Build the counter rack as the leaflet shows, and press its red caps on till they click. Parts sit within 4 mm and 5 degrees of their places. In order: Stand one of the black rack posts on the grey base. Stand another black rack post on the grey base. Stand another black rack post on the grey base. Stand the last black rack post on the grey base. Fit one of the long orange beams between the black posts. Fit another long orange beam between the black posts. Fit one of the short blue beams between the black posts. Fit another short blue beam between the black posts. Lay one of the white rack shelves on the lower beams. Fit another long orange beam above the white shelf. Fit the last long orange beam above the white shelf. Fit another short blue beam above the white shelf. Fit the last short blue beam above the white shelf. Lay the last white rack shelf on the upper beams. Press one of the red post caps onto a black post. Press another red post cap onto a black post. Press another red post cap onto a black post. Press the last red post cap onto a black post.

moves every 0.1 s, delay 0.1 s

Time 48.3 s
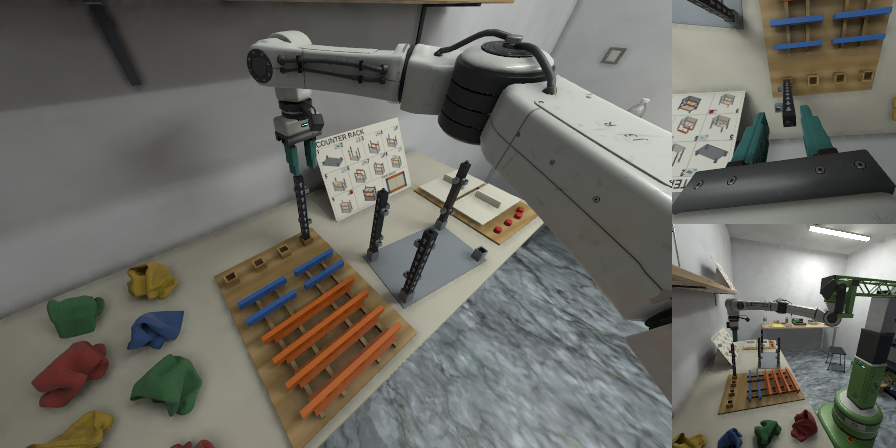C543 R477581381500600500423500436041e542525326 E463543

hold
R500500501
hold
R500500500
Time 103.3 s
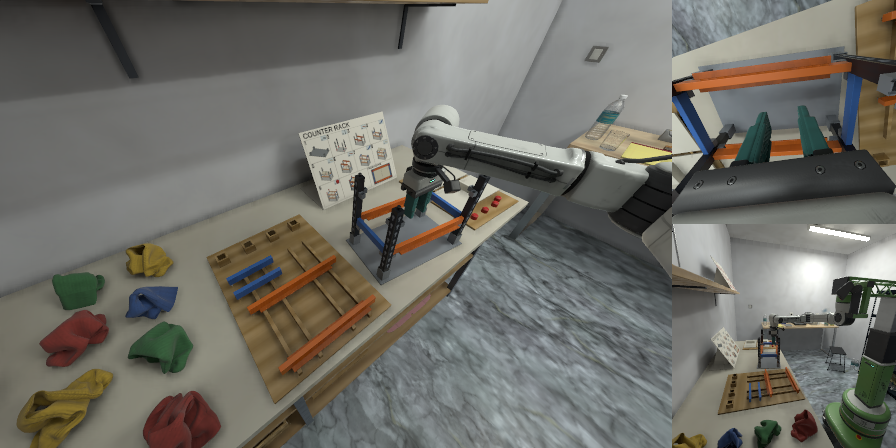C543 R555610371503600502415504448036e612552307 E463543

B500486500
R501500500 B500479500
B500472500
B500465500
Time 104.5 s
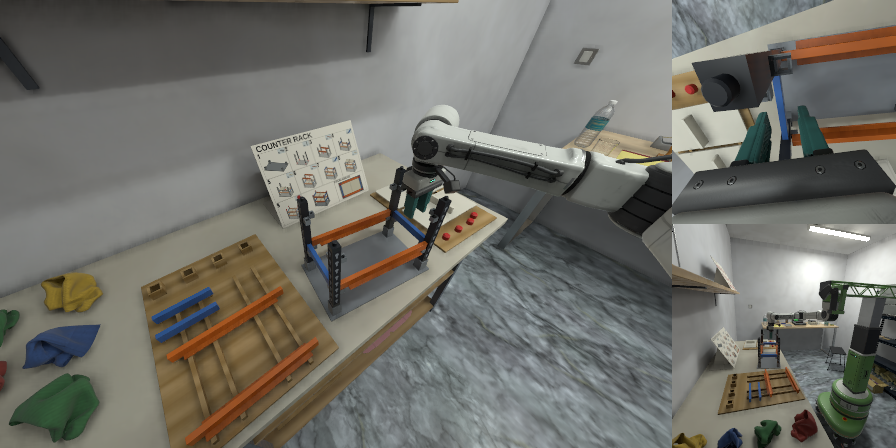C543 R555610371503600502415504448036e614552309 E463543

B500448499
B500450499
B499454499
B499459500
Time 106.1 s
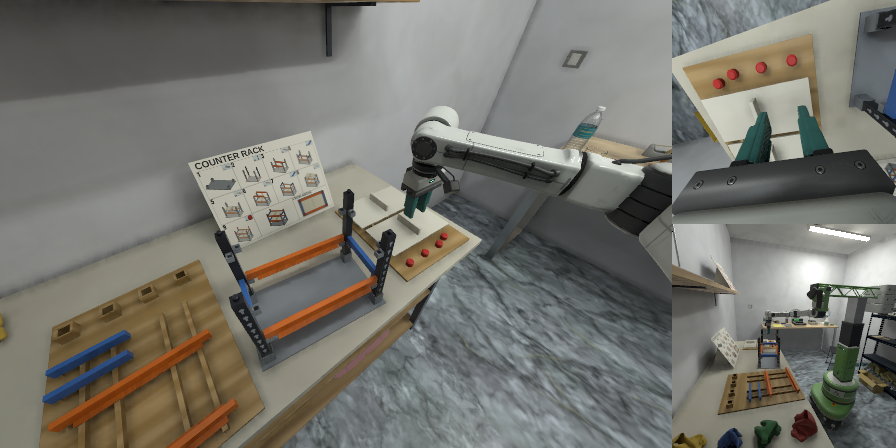C543 R557613374503600502415504448036e610554308 E463543

R511525531500499501500
R512528534499499502500
R512528534499498502500
R511528533
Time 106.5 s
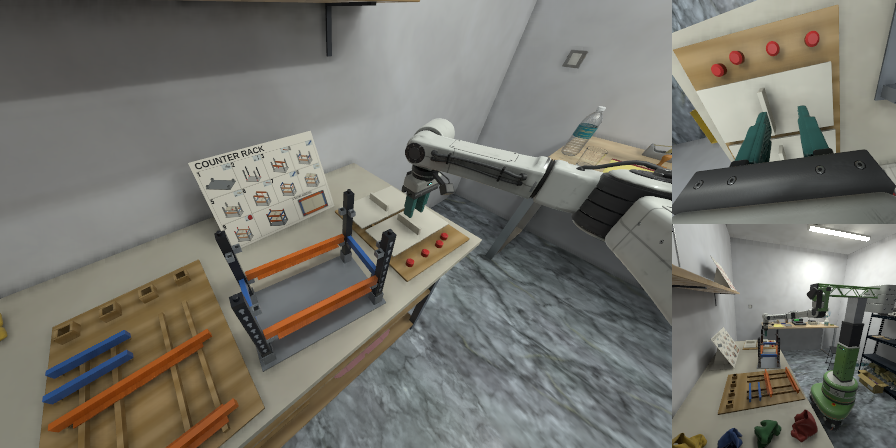C543 R562624388501600500415501447036e602558312 E463543

R510529529500499501500e472507513
R507524521500499501500
R504518512
R501510505
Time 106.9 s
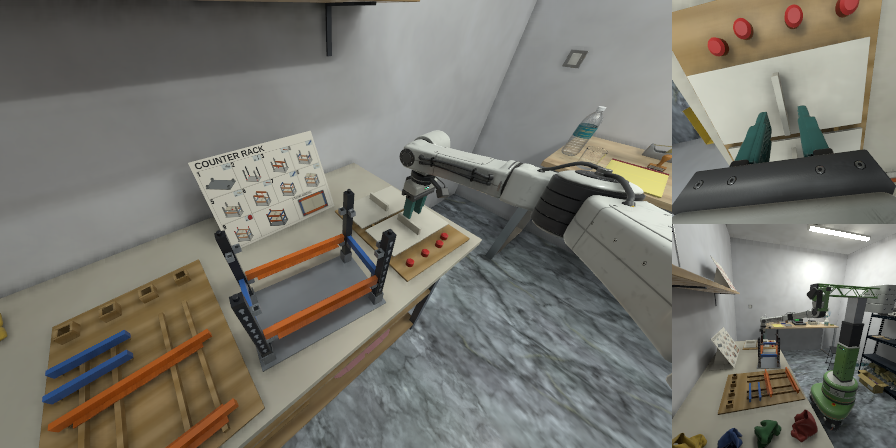C543 R565634397500600499416499446036e592561317 E463543

hold
hold
hold
R501512499500499500500
R501525499
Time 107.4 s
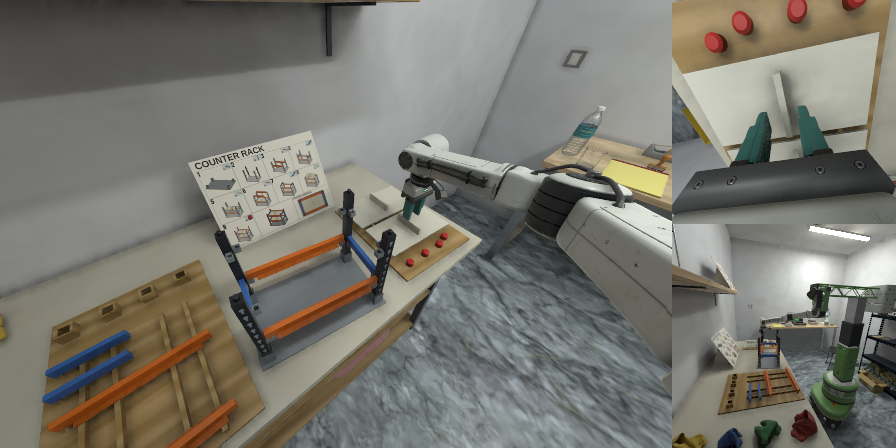C543 R565637398500600500416500445036e591563317 E463543

R500528499
R500521500501500500500
R500511500
hold
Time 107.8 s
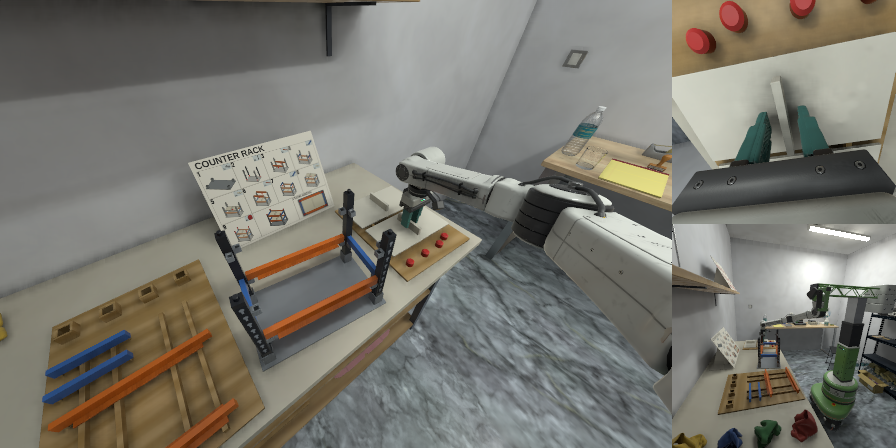C543 R565646397500600500417500445036e588568316 E463543

hold
R500499500500500500464
hold
hold
hold
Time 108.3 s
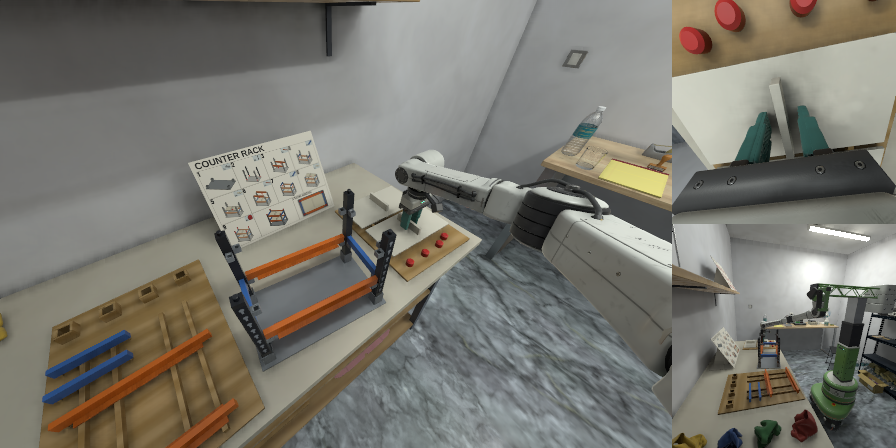C543 R565646397500600500417500445031e588568316 E463543

hold
hold
hold
hold
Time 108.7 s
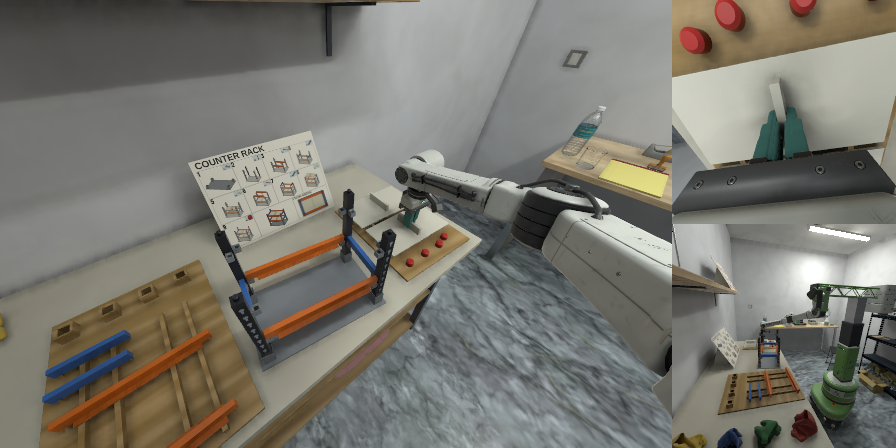C543 R565646397500600500417500445009e588567316 E463543

R501498500
R501487500
R500473500e511484501
R499459499e515477501
R499450498e516475500
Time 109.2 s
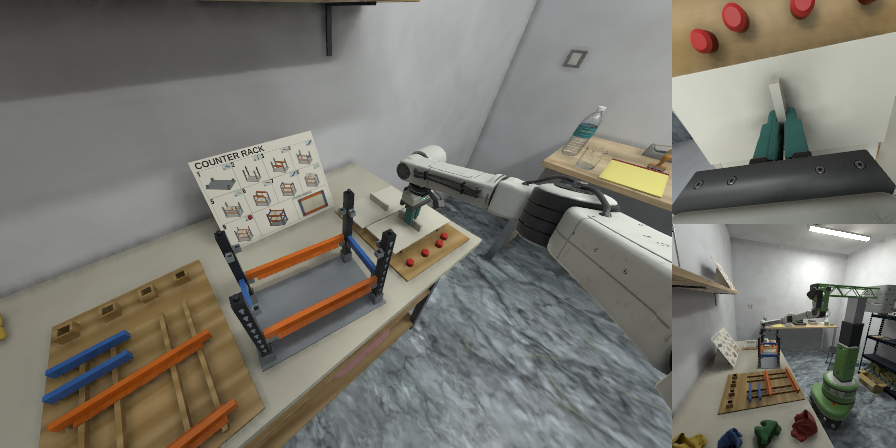C543 R565639397500600500417500445009e592562317 E463543

R497445497e514474501
R495444495e513473500
R493445492e512472500
R492446490
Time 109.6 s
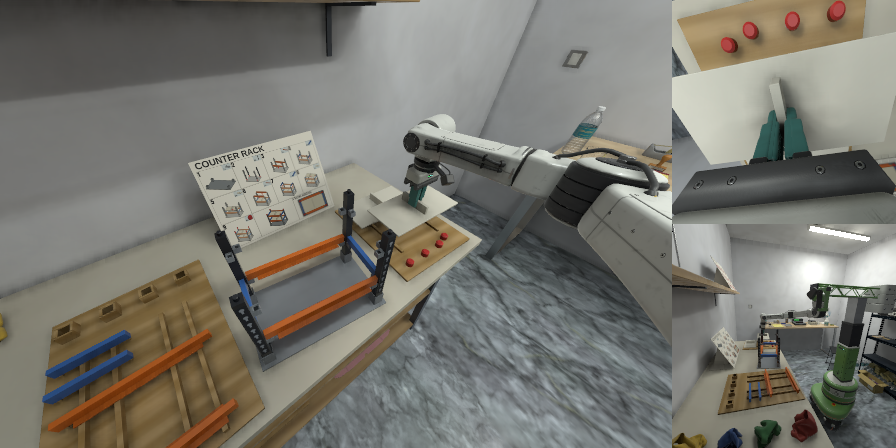C543 R563616396500600501417500445009e598551316 E463543

R488447487
R484449484
R480453480499501501500e507477497
R476457476e506476498
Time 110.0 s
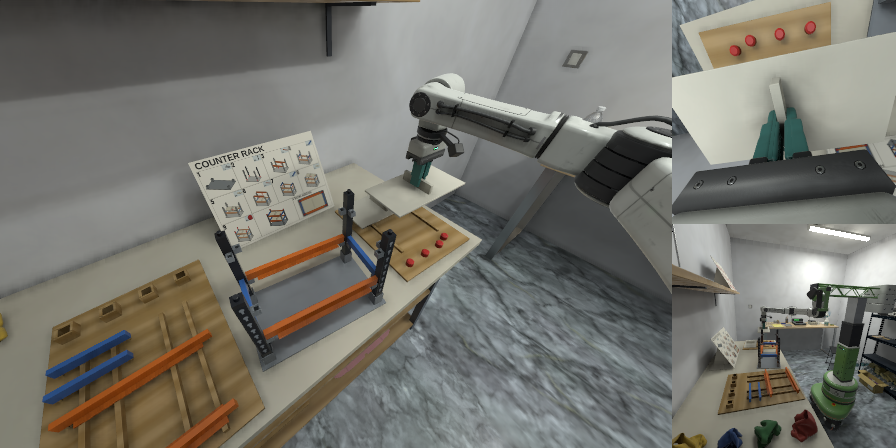C543 R558595390500600501417500445009e602541315 E463543

R472462472
R469467468499501500500
R465471466
R462477465500501501500e498479500
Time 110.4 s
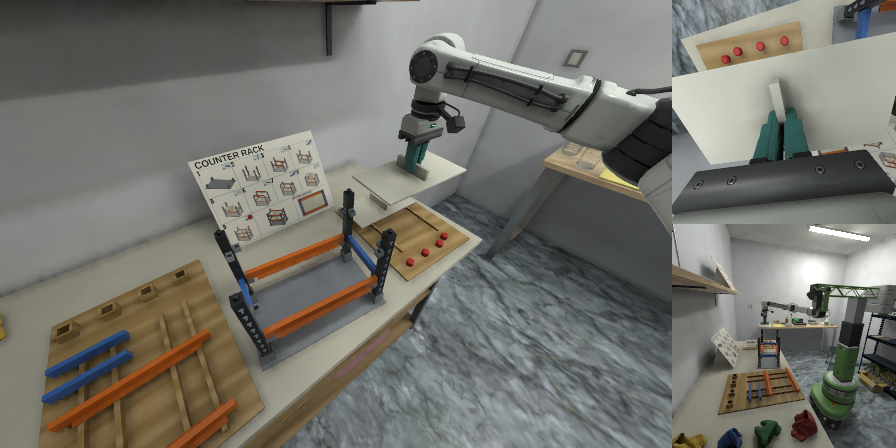C543 R546579378500600500416500446009e603534315 E463543

R460483465500501501500e496472500
R460487464499501501500e491478503
R458493464499501501500e487490506
R456497465499501501500e484496508
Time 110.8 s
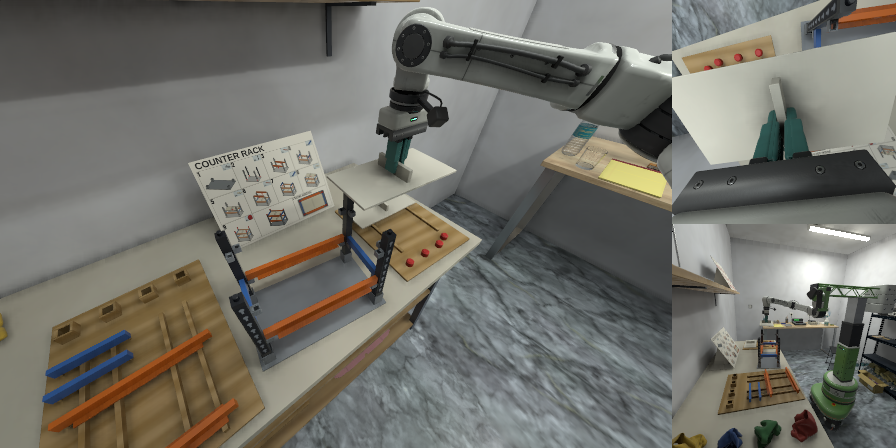C543 R529572363499600500415499447009e600526316 E463543

R456500465499501501500e481496509
R456501465499501501500
R456503465499502501500
R456504466
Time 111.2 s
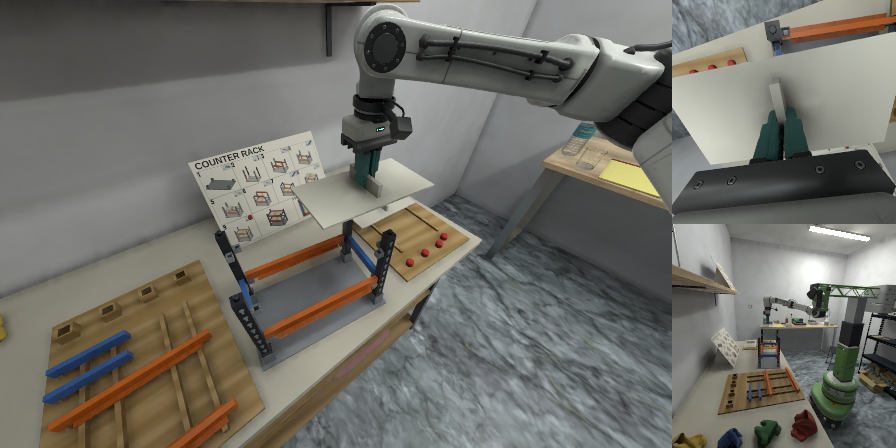C543 R508573346498600499414498450009e590525320 E463543

R456505467500501501500e470497510
R457505468500501501500
R461508471499501501500
R467511476499501501500
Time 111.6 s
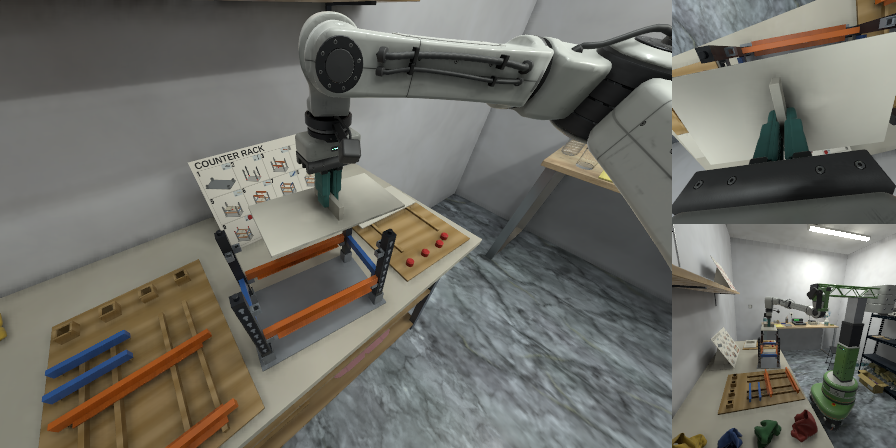C543 R492575335497600499413497451009e577524324 E463543

R480515485
R492515494500501501500
R499509499
R500503500
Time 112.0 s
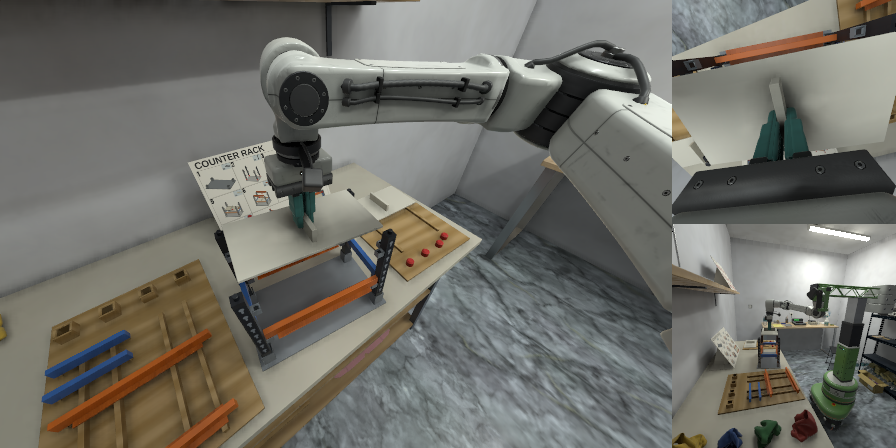C543 R485581329496600498412496452009e573528326 E463543

hold
hold
R500500501500500499500
R500502501
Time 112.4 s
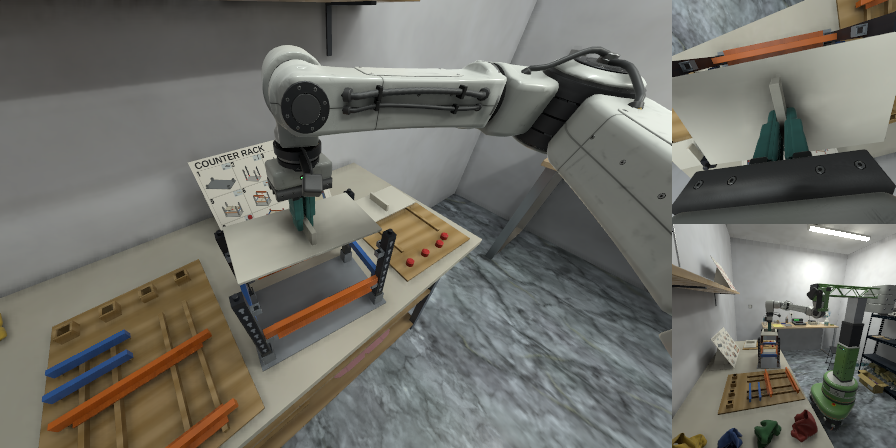C543 R484582329496600498412496452009e572528326 E463543

R500504500
R501505500e501500500
R502504501
R503503501
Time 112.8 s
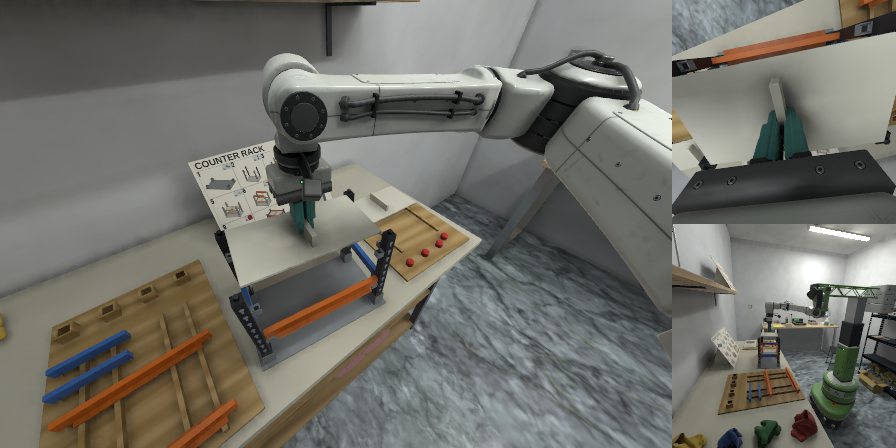C543 R485584330497600498412496452009e573529326 E463543

R502506501
R501510500
R499514500501500498500
R499516499502500496500
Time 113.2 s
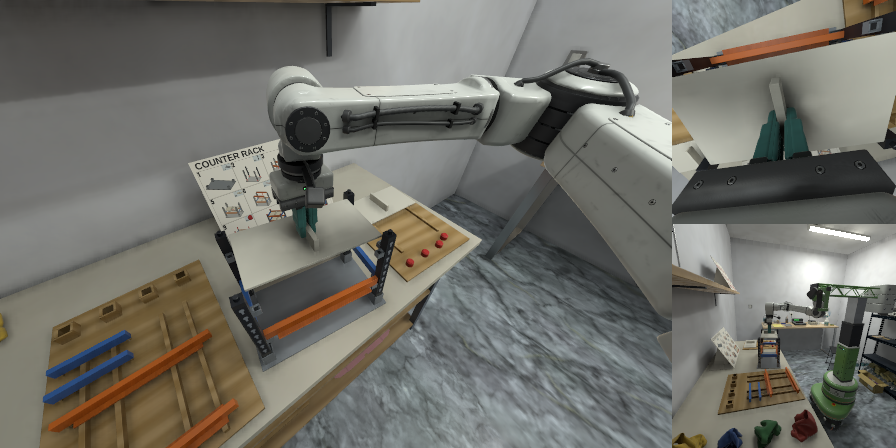C543 R485589330498600499412497452009e572532326 E463543

R499517499502500497500
R499515499
R500513500
R500513499
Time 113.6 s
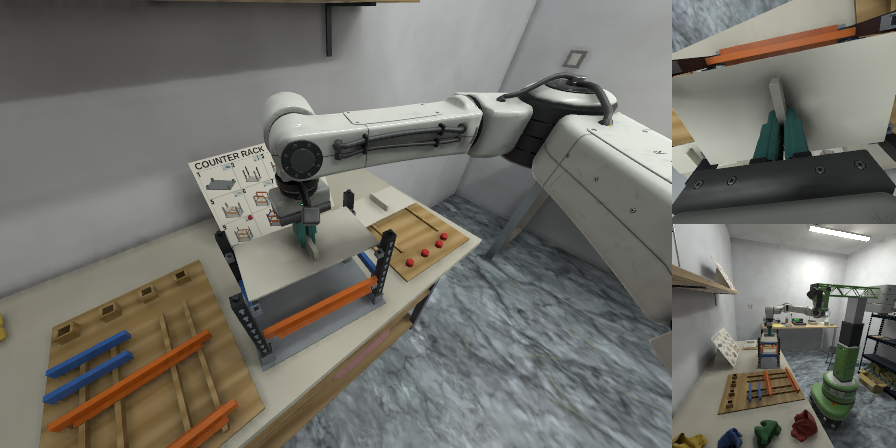C543 R485596330500600500412501452009e571535326 E463543

R500515500e501505500
R500519500
R501525500
R500530500
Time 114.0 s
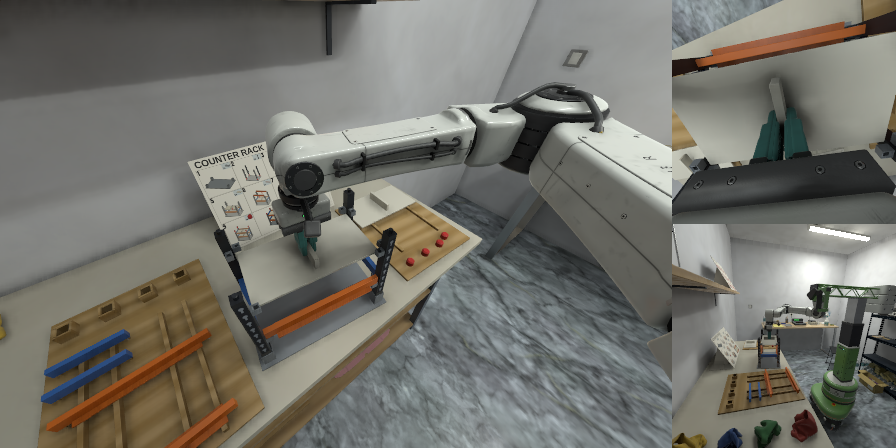C543 R485603330500600500412501452009e570538326 E463543

R500532499
R500530500
R500525500e498512499
R500520500
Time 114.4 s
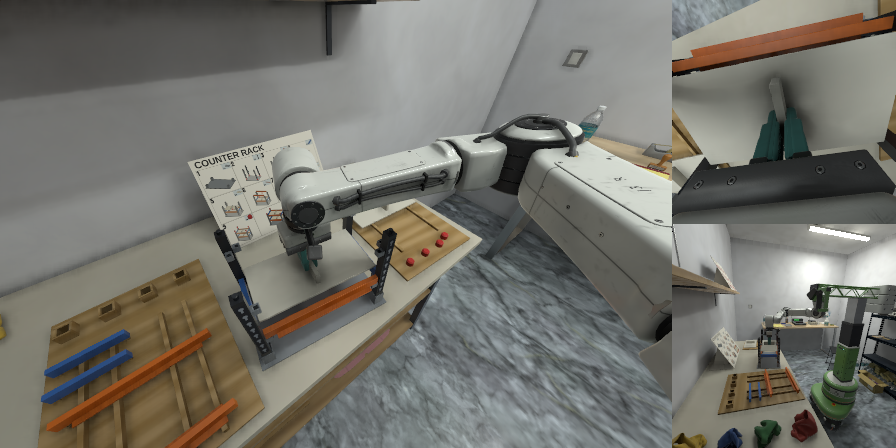C543 R485617330500600500412500452009e570547326 E463543

R501516499
R501514499
R500511500
R500509500
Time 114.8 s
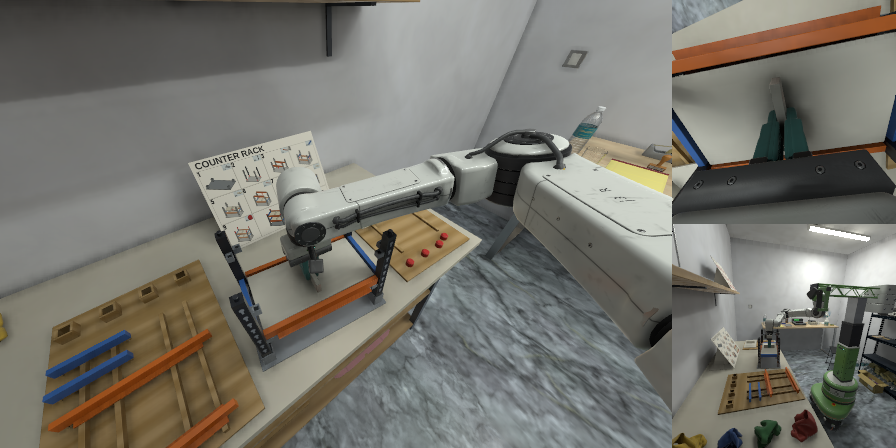C543 R485624330500600500412500452009e570551326 E463543

R500505500
hold
hold
hold
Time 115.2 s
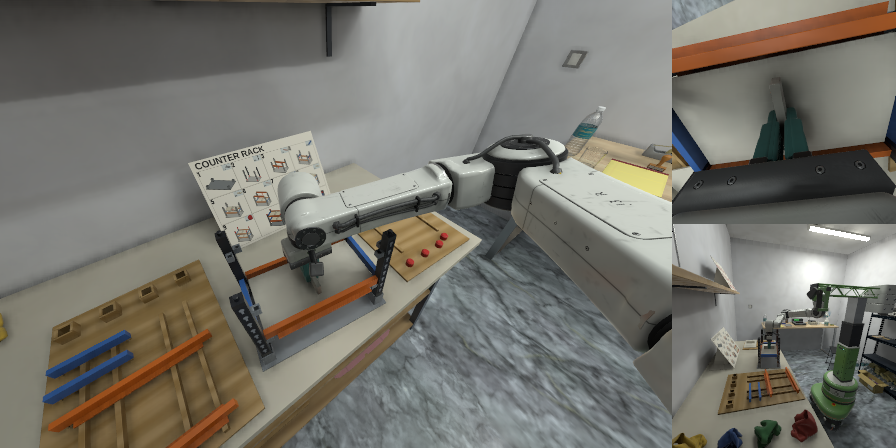C543 R485625330500600500412500452009e570552326 E463543

R500501500500500500514
hold
hold
hold
R500499499
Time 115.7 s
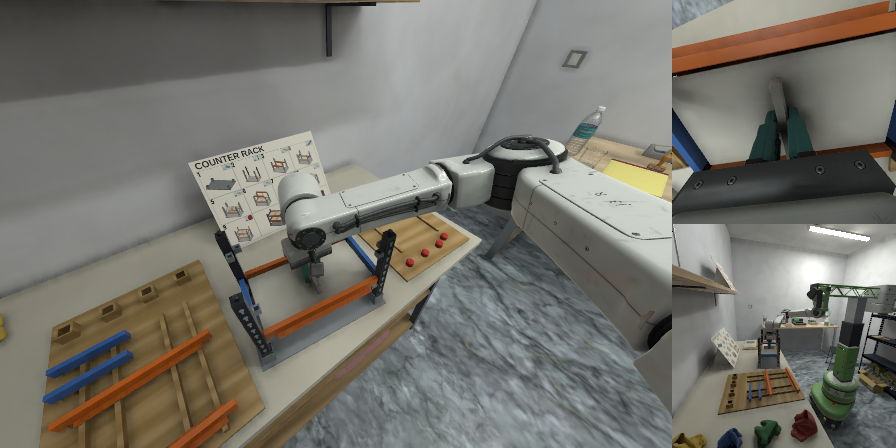C543 R485625330500600500412500452023e570552325 E463543

hold
R500495500
R500484500
R499474499500500500508
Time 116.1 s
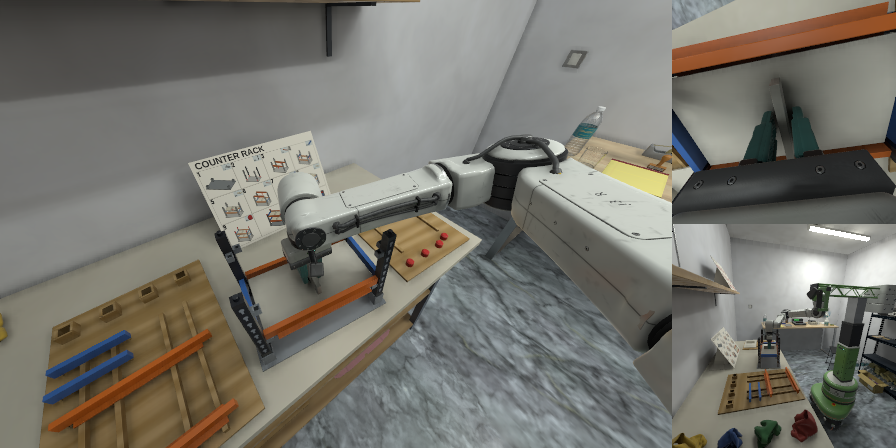C543 R485624330500600500412500452023e570550326 E463543

R497471496500499499500e496480503
R490473492500496500500
R479478484500491500500
R469482478500485500500
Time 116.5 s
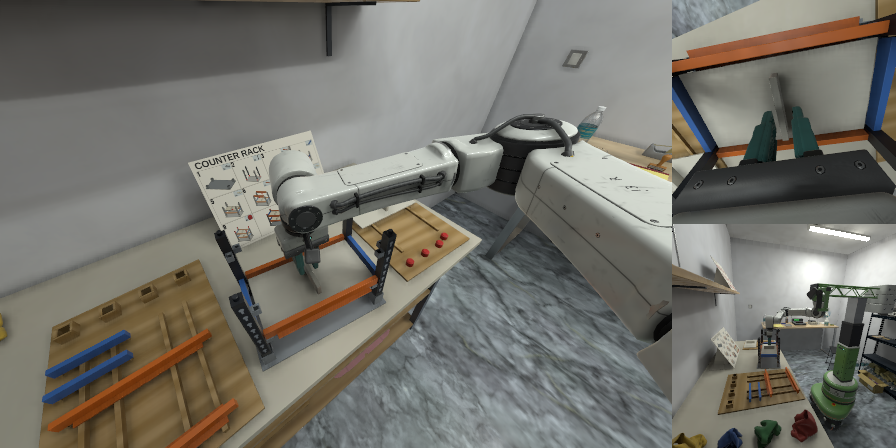C543 R480611326500600500415500447029e566543327 E463543

R459486475500480500500
R454488476500476500500e451492500
R451490477500474500500e449491498
R451492477500473500500e449493494
